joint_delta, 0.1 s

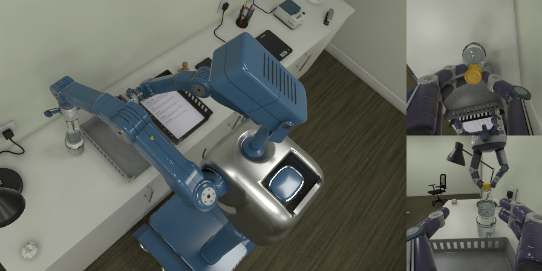R joints 95 -17 54 104 -80 -51, 619 168 209, 0 100 0, 100 0 0, 84, tips 0 -51 146, 12 50 147, -12 50 147. L joints 125 10 63 -7 -61 154, 662 314 233, -1 0 -100, 93 -36 -1, 21, tips 0 20 145, 12 -19 146, -12 -19 146. Torso joints 784. Camera -5 667 1501, 19 -49 -85, -71 -67 23

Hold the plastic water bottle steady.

R498500495499501503501t500500500i500500500m500500500 L494502495502503232485t500476490i500519493m500520492
